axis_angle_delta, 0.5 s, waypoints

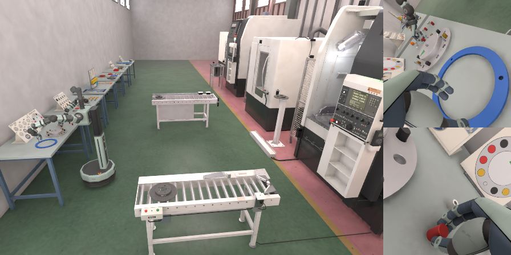R 523 -274 876, 0 1 -100, 100 0 0, 12, tips 13 28 104, 20 54 105, 5 51 105, -9 34 54. L 503 406 968, -1 -1 -100, 0 100 -1, 41, tips 13 -12 104, 20 -66 105, 5 -67 105, -8 -34 56. Base. Camera -1120 3157 2307, -12 -91 -41, -99 12 1

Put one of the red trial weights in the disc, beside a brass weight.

right position: -0.3 1.0 5.6; gripper: 0.0; thumb: 0.1 1.3 -0.5; index: -0.1 -0.8 -0.2; middle: 0.0 -0.6 -0.3; ring: 0.0 0.0 -0.4
left position: 0.0 0.0 0.0; gripper: 4.2; thumb: 0.0 0.0 0.0; index: 0.0 0.0 0.0; middle: 0.0 0.0 0.0; ring: 0.0 0.0 0.0
base: 0.0 0.0 0.0
